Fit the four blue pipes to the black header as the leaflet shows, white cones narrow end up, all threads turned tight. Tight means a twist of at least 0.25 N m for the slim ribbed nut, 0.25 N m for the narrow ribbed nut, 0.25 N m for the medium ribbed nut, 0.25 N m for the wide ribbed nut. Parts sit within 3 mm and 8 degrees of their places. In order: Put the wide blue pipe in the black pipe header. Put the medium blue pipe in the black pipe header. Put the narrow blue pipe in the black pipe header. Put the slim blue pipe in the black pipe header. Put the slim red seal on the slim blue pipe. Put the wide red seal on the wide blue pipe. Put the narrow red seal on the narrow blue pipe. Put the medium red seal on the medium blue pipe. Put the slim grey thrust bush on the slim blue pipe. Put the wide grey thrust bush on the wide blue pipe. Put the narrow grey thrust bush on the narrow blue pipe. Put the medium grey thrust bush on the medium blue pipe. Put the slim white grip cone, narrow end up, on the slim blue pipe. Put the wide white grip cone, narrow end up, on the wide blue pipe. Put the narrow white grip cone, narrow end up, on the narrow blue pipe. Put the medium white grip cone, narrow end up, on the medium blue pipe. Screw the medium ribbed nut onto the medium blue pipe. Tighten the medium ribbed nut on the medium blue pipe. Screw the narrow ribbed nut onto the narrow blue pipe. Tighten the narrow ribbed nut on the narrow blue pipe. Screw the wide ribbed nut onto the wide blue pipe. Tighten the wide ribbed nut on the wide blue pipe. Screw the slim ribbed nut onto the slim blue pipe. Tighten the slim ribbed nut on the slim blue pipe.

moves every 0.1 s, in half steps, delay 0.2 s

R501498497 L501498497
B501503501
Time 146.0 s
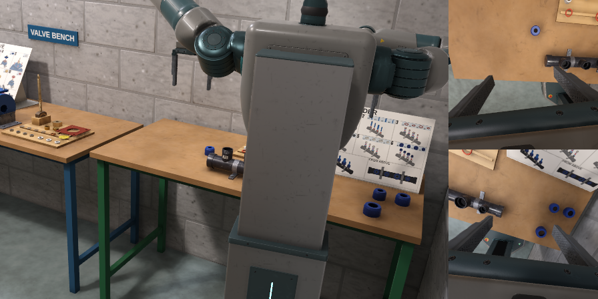C521 R621608633500600500598500478128e697545596 L476607684500600500598500478128e435499620

B502510505
B504521510
B506532514
B509541518
B510549522
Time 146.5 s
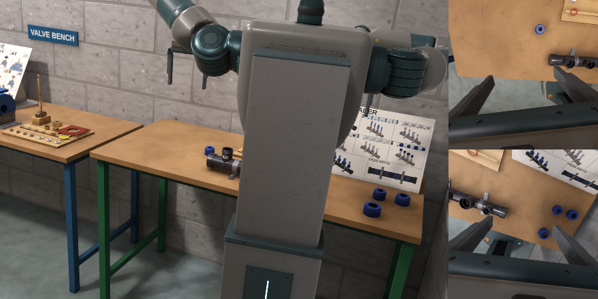C521 R615608636499600500598501480128e692545599 L469606685499600500598501480128e430499620

B511557526
B512562528
B512565530
B512567531
B513569532
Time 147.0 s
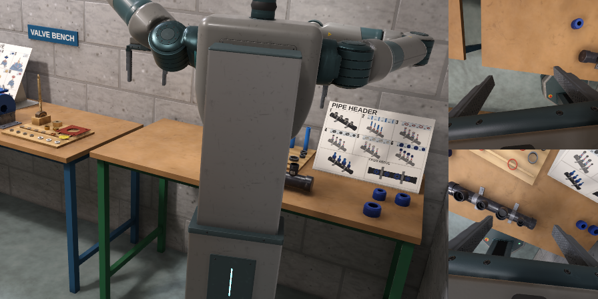C521 R576608653500600500599500489128e660545621 L427607688500600500599500489128e397500620

B513567531
B512564529
B511559527
B510553525
B509545521
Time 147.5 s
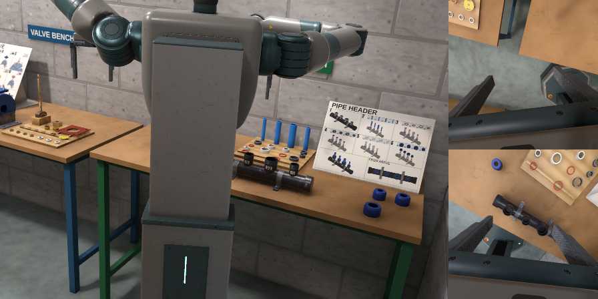C521 R527608668501600499600499500128e614545646 L375607686500600500600500500128e353500615

B508537517
B506527512
B503517508
hold
hold
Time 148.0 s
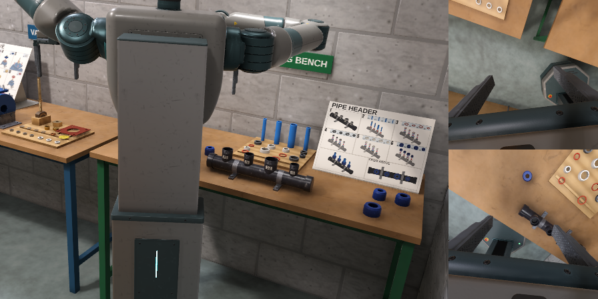C521 R499608674501600500600499506128e585545659 L346607682501600500600499506128e326499609

hold
hold
hold
hold
hold
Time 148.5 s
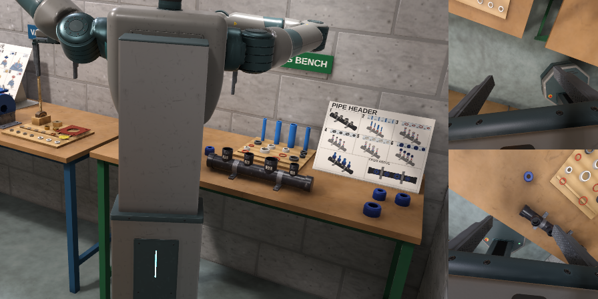C521 R499608674500600500600500506128e582545660 L346606682500600500600500507128e324499609

hold
hold
hold
hold
hold
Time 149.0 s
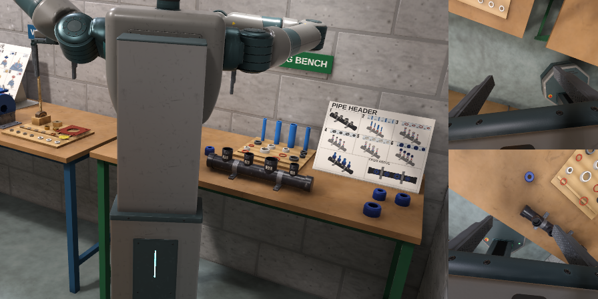C521 R498608674500600500600500507128e582545660 L345607682500600500600500507128e324500609

hold
hold
R502506498e498510500 L502506498e502510506
R502520498e498522500 L502518498e502524506
R502536498e498540500 L502536498e502540506
R502552498e498554502 L502550498e503554508
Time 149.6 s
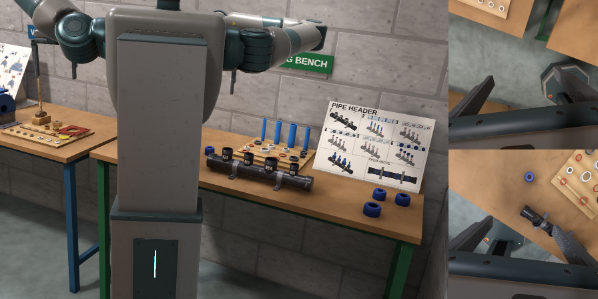C521 R498608674500600500600500507128e582546660 L345607682500600500600500507128e324501609

R502564498e498564502 L502564498e503562510
R502568498e498568502 L502566498e503564510
R502564498e498564500 L502562498e503564508
R502560498e498564500 L502560498e503562508
R502556496e498560500 L502556496e502560506
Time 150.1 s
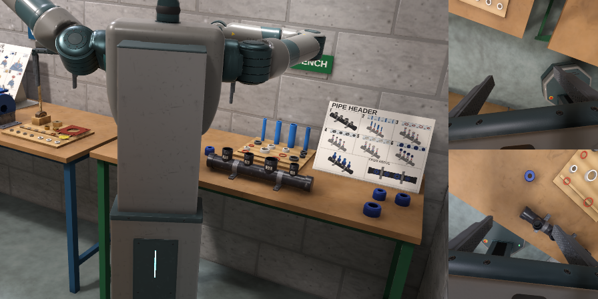C521 R498618674500600500600500507128e582555660 L345618682500600500600500507128e324509609

R502554498e498560500 L502554496e502560506
R502556498e498560500 L502554498e502560506
R502558498e498560502 L502556498e502562506
R502558498e498560502 L502556498e502562506
R502556498e498560502 L502556498e502562506
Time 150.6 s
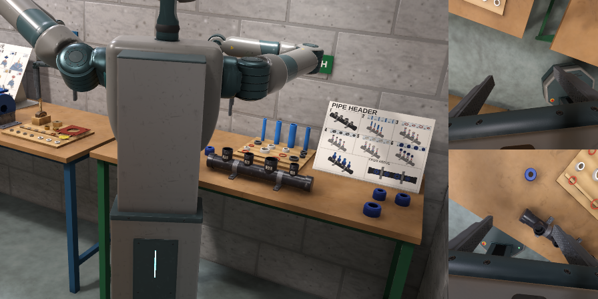C521 R498630674500600500600500507128e582567660 L345629682500600500600500507128e324521609

R500550498e498556500 L502548498e502558504
R500538498e498546500 L502538498e502550502
Re496530502
R502508498e498516500 Le502516504
hold
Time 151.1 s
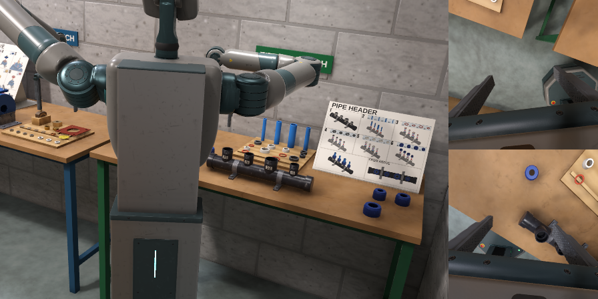C521 R498641674500600500600500507128e582578660 L345640682500600500600500507128e324533609

hold
hold
hold
R512498505500504500460
R525494514500506500460
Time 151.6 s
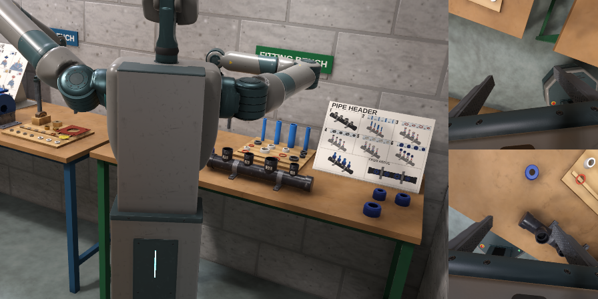C521 R498642674500600500600500507128e582580660 L345642682500600500600500507128e324534609

R551490532500510500460
R574486549500512500460
R597486563500514500460
R610488572502514500486
R618492577502516500500
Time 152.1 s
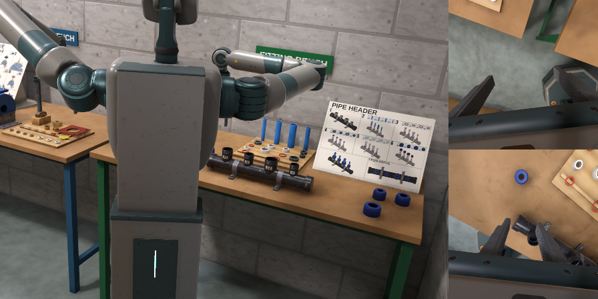C521 R508641681500600499600500500046e589580655 L345642682500600500600500507128e324534609

R620496579502516500500e553500454
R622500581502518500500
R622502581502518500500 L500498498
R622502581502518500500
R622504581500518498500
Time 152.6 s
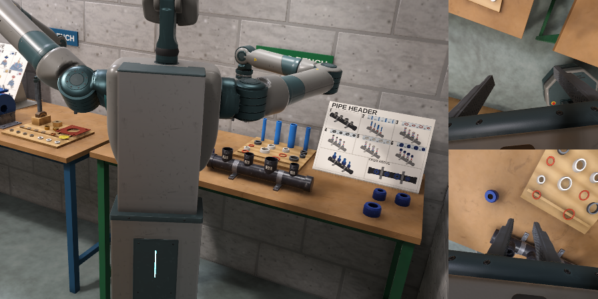C521 R529640696500600500600500490041e598580647 L345642682500600500600500507128e324535609

R620506581500520498500
R620508581502520498500
R620510581502520498500
R620510581502518498500e491498509
R618510579502518500500
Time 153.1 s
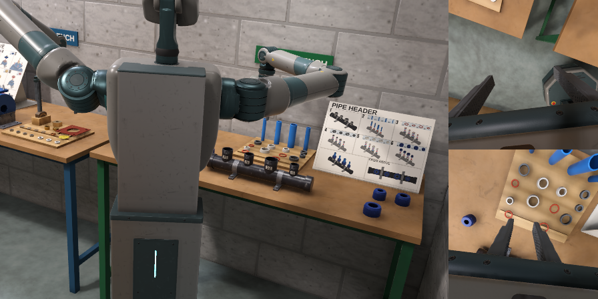C521 R553641713500600499597500477041e602582643 L345642682500600500600500507128e324535609

R618512579502518500500
R616512579502518498500
R612512578502516498500
R599512569502514498500
R582510556504514498500
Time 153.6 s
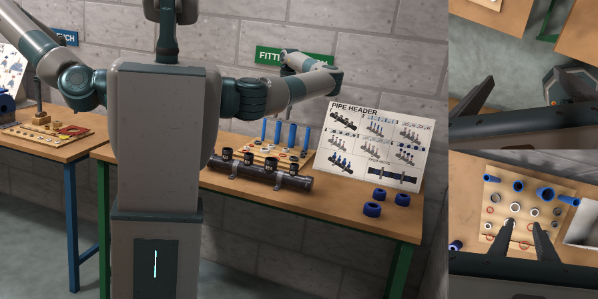C521 R577644729499600499594501465041e599582646 L345642682500600500600500507128e324535609

R559508542504512498500
R540504527502510498500
R521502514502508498500
hold
hold
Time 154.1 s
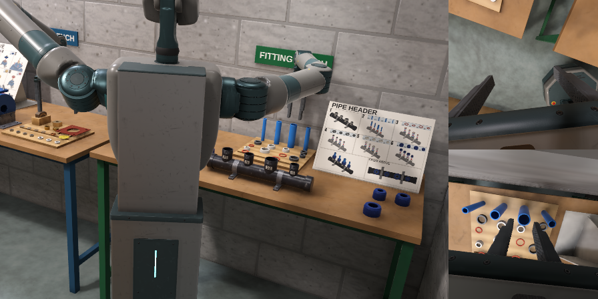C521 R592646740499600499590501457041e590582654 L345642682500600500600500507128e324535609

hold
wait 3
R498496498
hold
hold
R498510494
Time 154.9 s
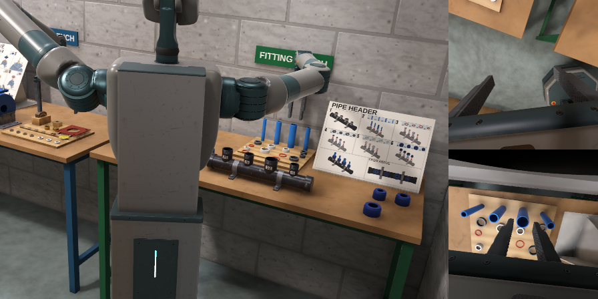C521 R592646740500600500590500456041e590582654 L345642682500600500600500507128e324535609

R495526492
R495548492
R498562496
R500570496
R500568498
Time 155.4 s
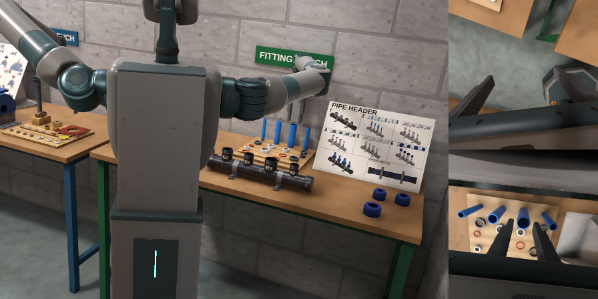C521 R591651740500600500590500456041e591584654 L345642682500600500600500507128e324535609

R500556496
R500542498
R500524496
R500512498
R500504498
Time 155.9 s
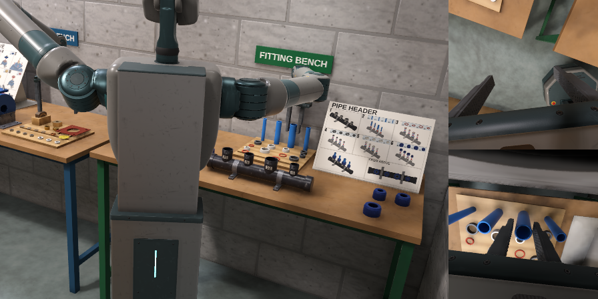C521 R591663740500600500590500456041e590590654 L345642682500600500600500507128e324535609

hold
hold
R500498496500500500460
hold
hold
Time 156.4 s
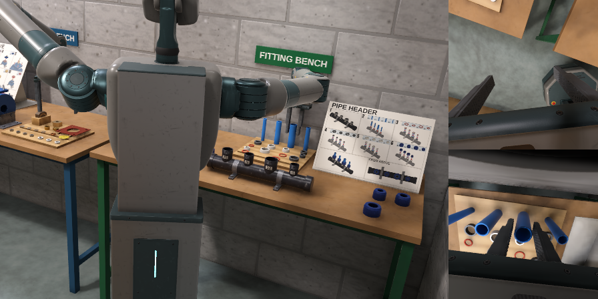C521 R591664740500600500590500456041e590591654 L345642682500600500600500507128e324535609

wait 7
R500484496
R500470496
R500450496
R498436494
R492426479
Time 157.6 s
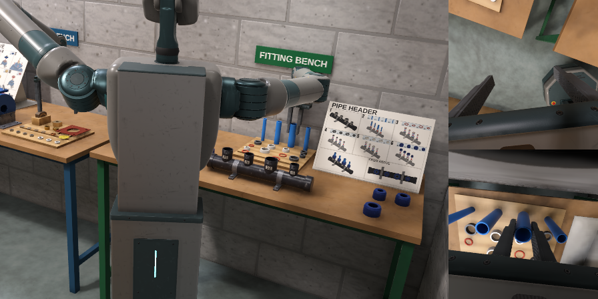C521 R591663739500600500590500456031e591590654 L345642682500600500600500507128e324535609

R485422459
R474428428
R464436400
R459450381
R454460369
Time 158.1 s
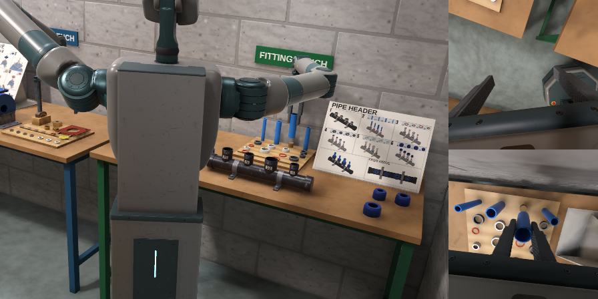C521 R590649735500600501590500456031e597584649 L345642682500600500600500507128e324535609

R452470365e566490417
R452476363
R451480361
R451484359
R449488361
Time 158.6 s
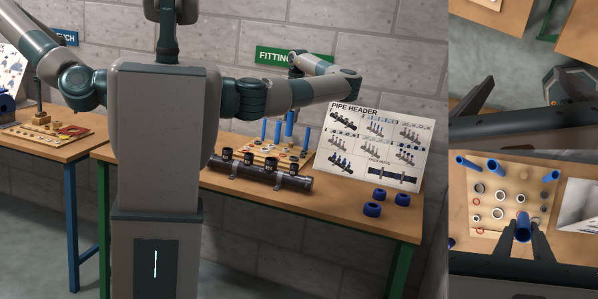C521 R581641710501600501590500456031e613582630 L345642682500600500600500507128e324535609

R449490361
R449492361
R449494361
R451496361
R451496361
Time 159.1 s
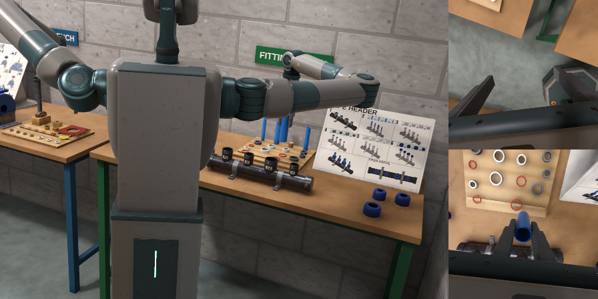C521 R571639681500600501590500456031e623582611 L345642682500600500600500507128e324535609

R452498363
R452500369
R457500385
R465500402
R474502428
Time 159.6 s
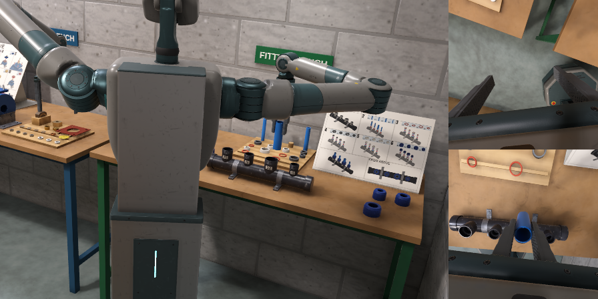C521 R563638656500600501590500456031e627583602 L345642682500600500600500507128e324535609

R482502449498500500500
R490500471
hold
hold
hold
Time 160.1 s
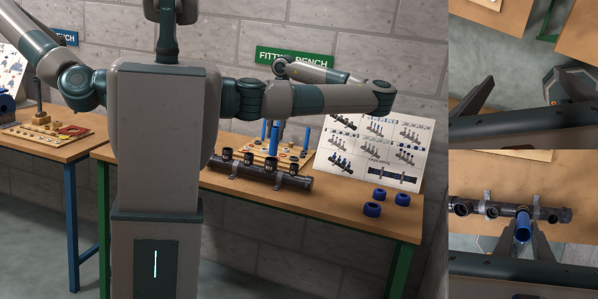C521 R558639642500600500590500456031e629583597 L345642682500600500600500507128e324535609

hold
R500516500
R500532502
R500540500e500504498
R500536500e498504498
R500530498e498500496
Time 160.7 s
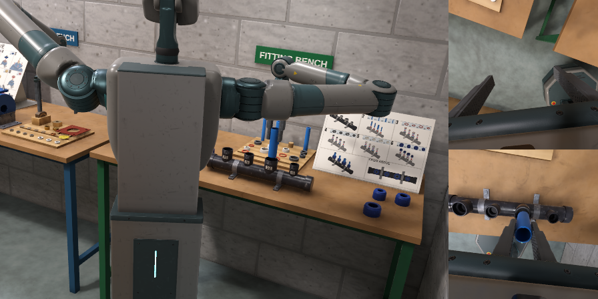C521 R558641642500600500590500456031e629583597 L345642682500600500600500507128e324535609

R500526498
R498524498
R500526498
R500524498
R500522498
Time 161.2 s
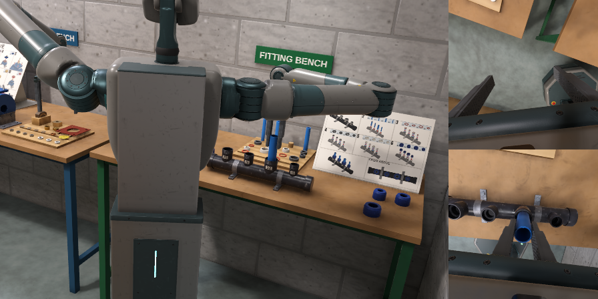C521 R558647642500600500590500456031e629584596 L345642682500600500600500507128e324535609

R500514498
R500508498
R500504498
hold
hold
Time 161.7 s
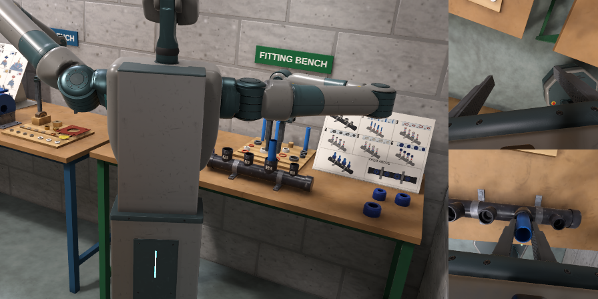C521 R558652642500600500590500456031e629585596 L345642682500600500600500507128e324535609

R500502498500500500517
hold
hold
hold
R500496498
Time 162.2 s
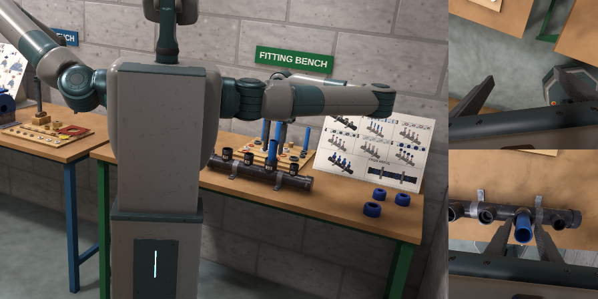C521 R558652642500600500590500456048e629585596 L345642682500600500600500507128e324535609

R500484498
R500468498
R500440500
R500414506
R504400524
R508400548500500500493
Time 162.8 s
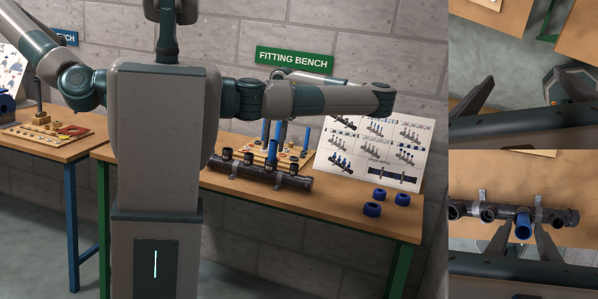C521 R558648642500600500590500456048e629584596 L345642682500600500600500507128e324535609

R514416579
R520436607
R524460627e472482576
R526480636
R527496640
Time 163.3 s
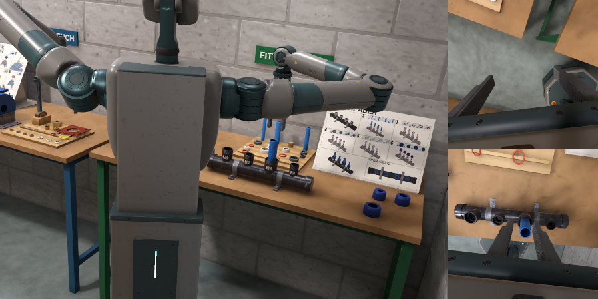C521 R560630656500600500590500456041e625580607 L345642682500600500600500507128e324535609

R527508642
R527518642
R527524642
R527528642e452502582
R527532642e446502584
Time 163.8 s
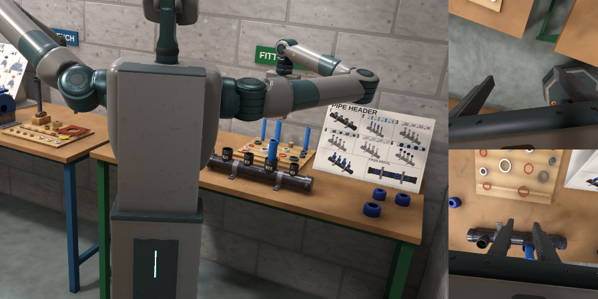C521 R564629681499600499590500456041e620579619 L345642682500600500600500507128e324535609

R527536640e440504587
R527540638e436508585
R527542638
R529544638
R526546636
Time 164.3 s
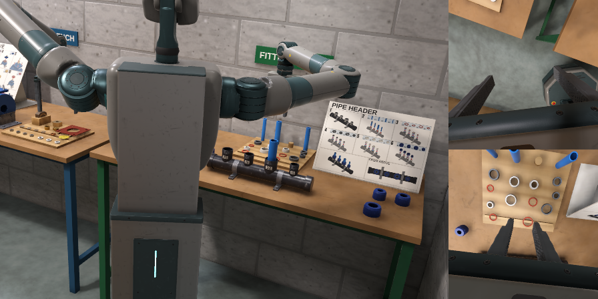C521 R569635710499600499590500456041e609579636 L345642682500600500600500507128e324534609

R526546630
R523542615
R519536595
R515528569
R512518547
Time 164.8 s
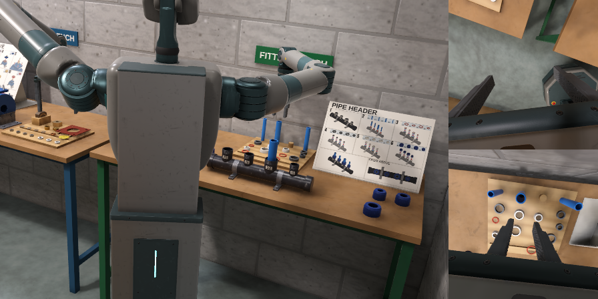C521 R574645739499600499590501456041e587582656 L345642682500600500600500507128e324534609

R508510525
hold
hold
hold
hold
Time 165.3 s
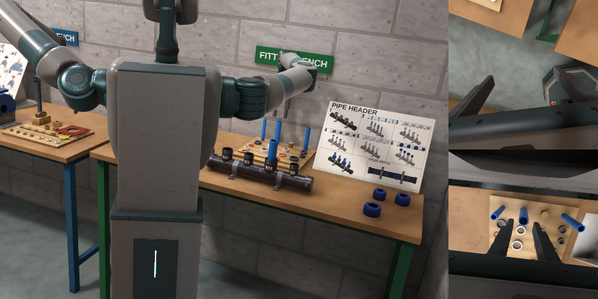C521 R575648747500600500590500456041e579583661 L345642682500600500600500507128e324534609

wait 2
R502510498
R502524498
R502544498
R500556496
R500562496
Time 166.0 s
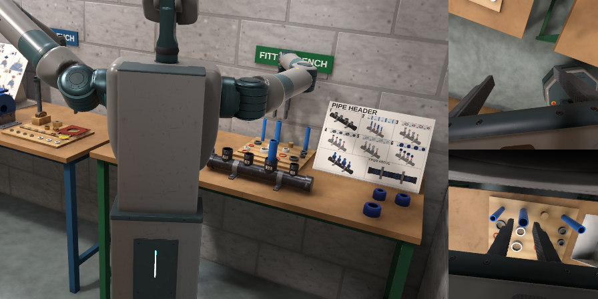C521 R576649747500600500590500456041e579584661 L345642682500600500600500507128e324534609

R500558496
R502550496
R500536498
R500522498
R500510498
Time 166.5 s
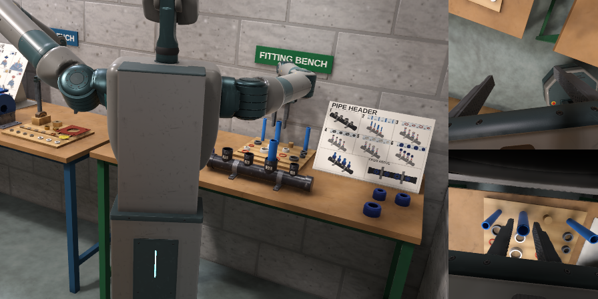C521 R576661747500600500590500456041e579590661 L345642682500600500600500507128e324534609

hold
R500500496
R500498496500500500460
hold
hold
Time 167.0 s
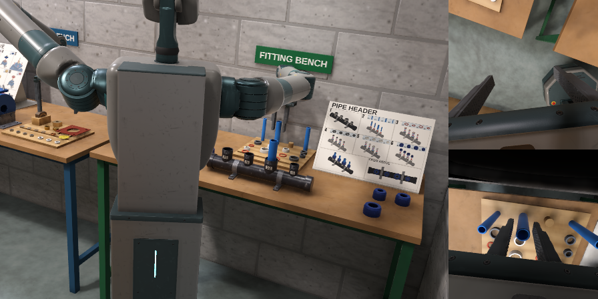C521 R576664747500600500590500456041e579591661 L345642682500600500600500507128e324534609

hold
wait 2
R500486498
R500470496
R500448496
R497432492
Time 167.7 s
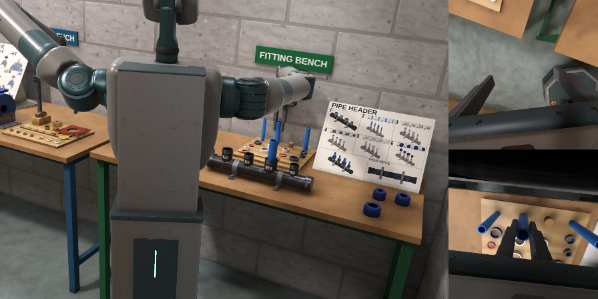C521 R576664747500600500590500456024e579591661 L345642682500600500600500507128e324534609

R486420477
R471414456
R453418429
R439426406
R428438391
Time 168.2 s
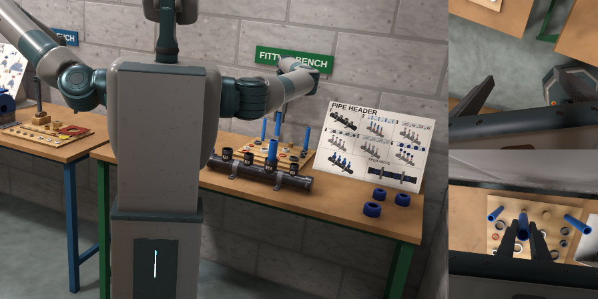C521 R574652745501600500590500456024e583585659 L345642682500600500600500507128e324534609

R421448382
R417458378
R416466376e541486461
R416470376
R416474376
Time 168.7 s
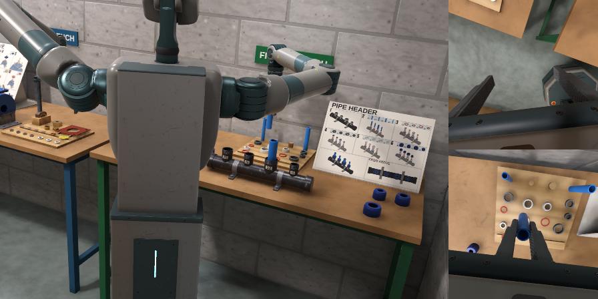C521 R560639725501600501590500456024e598581648 L345642682500600500600500507128e324534609

R416478376
R414482374
R414488374
R412490374
R414494376e494490504
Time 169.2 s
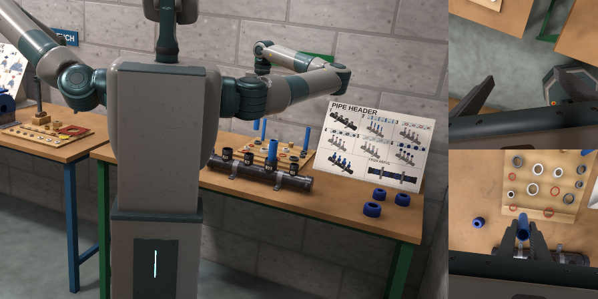C521 R544634701501600501590500455024e604579641 L345642682500600500600500507128e324534609

R414500376
R417508378
R419514382
R428522397
R442530416
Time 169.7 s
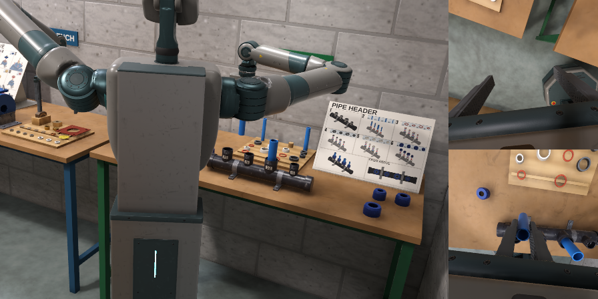C521 R528634676501600501590500455024e604577641 L345642682500600500600500507128e324535609

R459532441
R477530464
hold
R497510490
hold
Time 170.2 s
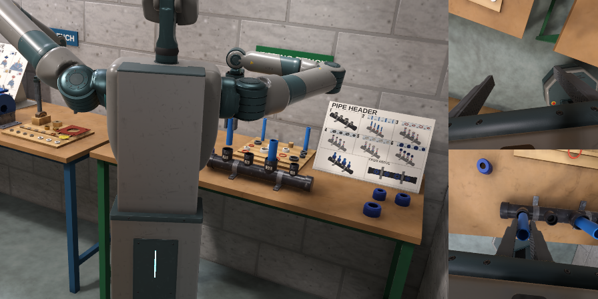C521 R517639661501600500590500455024e600579646 L345642682500600500600500507128e324535609

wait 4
R500498500
R502500500
hold
hold
hold
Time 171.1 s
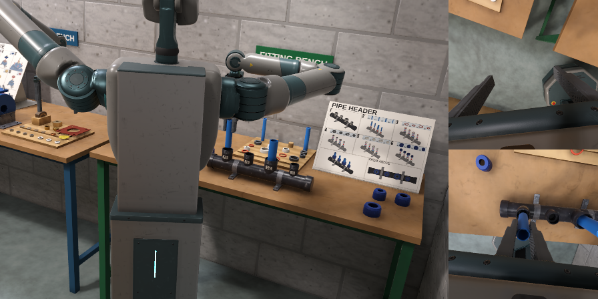C521 R516640660500600500590500456024e600580646 L345642682500600500600500507128e324535609

R500508498
R500518500e502504500
R500526500
R502528500
R502528498
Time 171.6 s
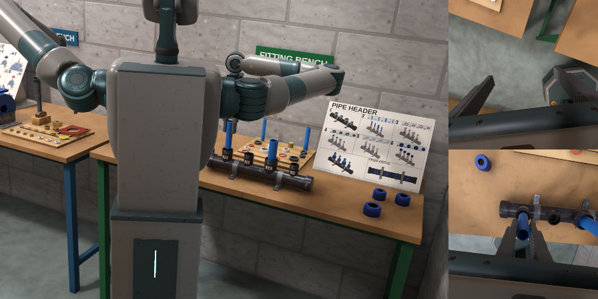C521 R516642660500600500590500456024e600581646 L345642682500600500600500507128e324535609

R502526498
R500526498
R500528498
R502526498
R502522498
